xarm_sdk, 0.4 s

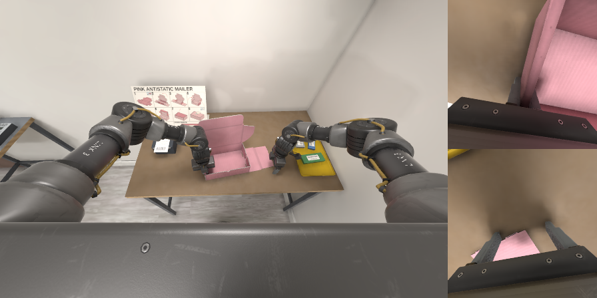R 507 -285 12, 0 0 -100, -100 6 0, 92. L 462 104 16, 0 1 -100, 20 -98 -1, 9. Base. Head 0 57. Camera 116 0 781, 54 0 -84, 0 -100 0
right.set_servo_cartesian([506.9, -284.9, 12.1, 179.9, -0.2, -93.3])
right.set_gripper_position(713)
left.set_servo_cartesian([461.8, 104.3, 16.0, -179.5, -0.2, 11.7])
left.set_gripper_position(70)
base.move(0.0, 0.0, 0.0)
head.move(0.1, 57.3)

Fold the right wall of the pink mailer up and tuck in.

right.set_servo_cartesian([506.5, -280.8, 18.9, 179.1, 10.2, -93.2])
left.set_servo_cartesian([461.0, 105.8, 8.1, -179.0, -0.1, 11.6])
left.set_gripper_position(0)
